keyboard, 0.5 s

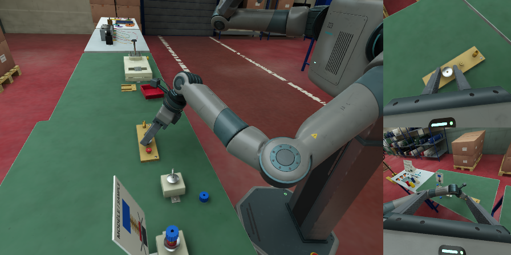R 153 30 776, -46 53 -72, -67 33 67, 128. L -132 458 624, -53 85 8, 15 0 99, 40. Camera 496, 3 54 84, 100 -6 0

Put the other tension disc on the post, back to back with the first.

L> a1 r5 s1 x13
